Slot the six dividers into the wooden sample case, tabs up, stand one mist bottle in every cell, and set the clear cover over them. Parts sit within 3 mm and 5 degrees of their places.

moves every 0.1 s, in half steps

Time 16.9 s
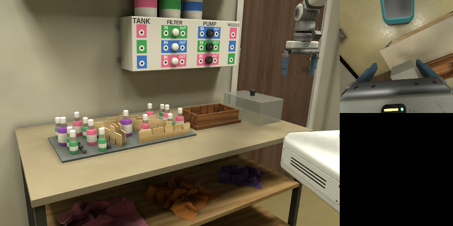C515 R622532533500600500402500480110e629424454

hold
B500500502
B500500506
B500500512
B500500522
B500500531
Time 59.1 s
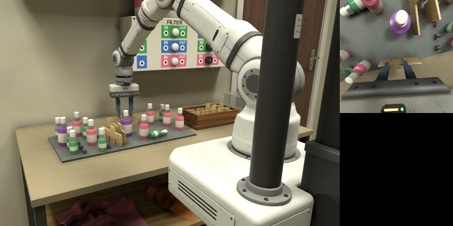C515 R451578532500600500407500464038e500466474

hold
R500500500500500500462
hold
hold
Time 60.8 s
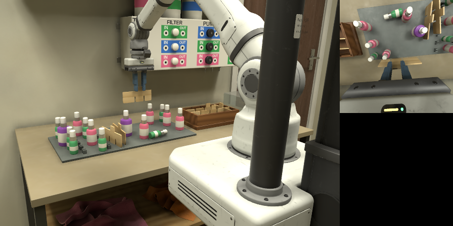C515 R468551539500600499418500443023e513452470

R613496543500442500500
R613498543500436500500
R611500543500432498500
R609502543500430498500
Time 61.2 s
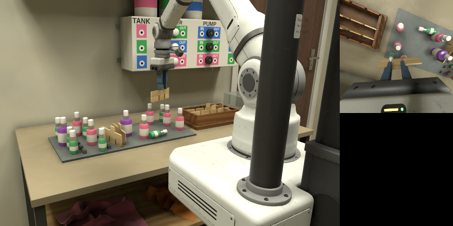C515 R491551548500600500451500413023e524449473

R609500541500428500500
R609500541500428500500
R609500543500430500500
R609500543500432500500
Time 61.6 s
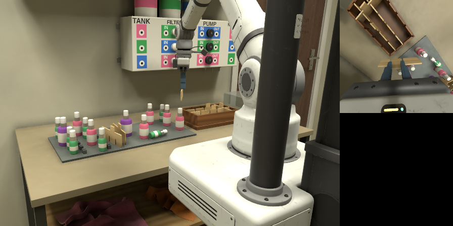C515 R513551557500600500498500400023e534449477

R611502543500432500500
R613502543500438500500
R611504543500444498500
R605512541500454498500
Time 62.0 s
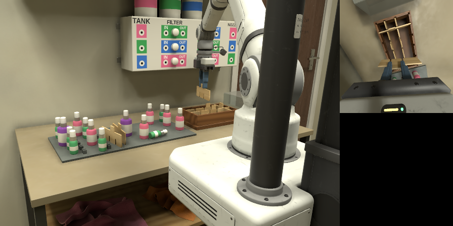C515 R536552566500600499539499408023e545452482

R593522536500464500500
R566528526500478500500
R539528515502490500500
R516518507
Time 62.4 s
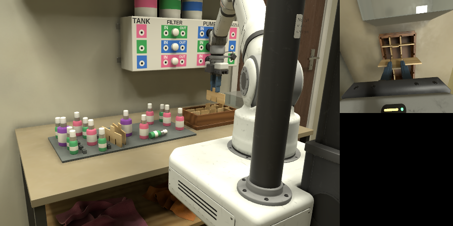C515 R548558571500600500551500414023e552458487

R504506502
R500500500
hold
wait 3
R500516498
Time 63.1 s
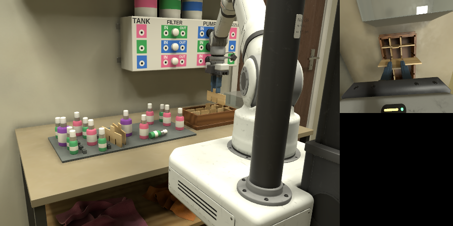C515 R548558571500600500551500414023e552458488

R500532498
R500538498
R500532500
R500528500
